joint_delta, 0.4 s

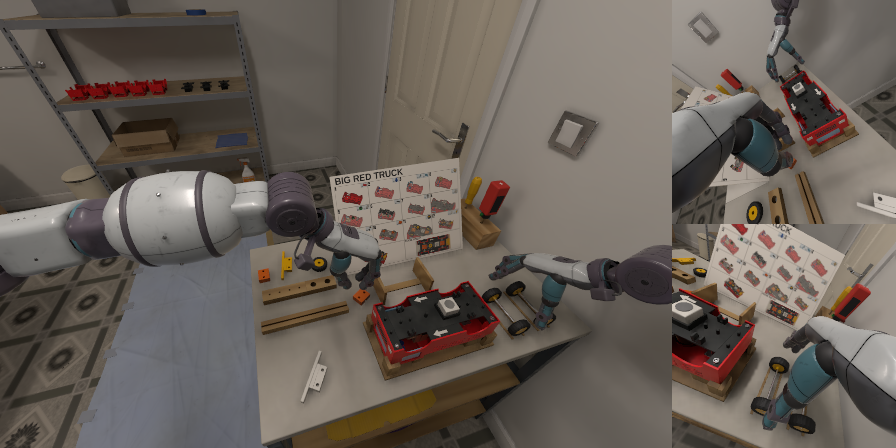R joints 121 86 -124 112 83 -27 12, 589 -438 93, -3 17 -99, 95 30 2, 119, tips 21 -13 152, 33 128 154, 9 130 155. L joints 96 43 -85 120 73 -54 6, 566 -31 173, 0 0 -100, -31 95 0, 13, tips 21 -41 153, 34 -75 154, 9 -75 154. Torso joints 490. Base. Camera 194 3 663, 76 2 -66, 2 -100 0

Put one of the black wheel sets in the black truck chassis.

R498498499498497503502500t500500500i500502499m500500500 L490516492498497512481501t500500500i500500500m500500500 B500500500
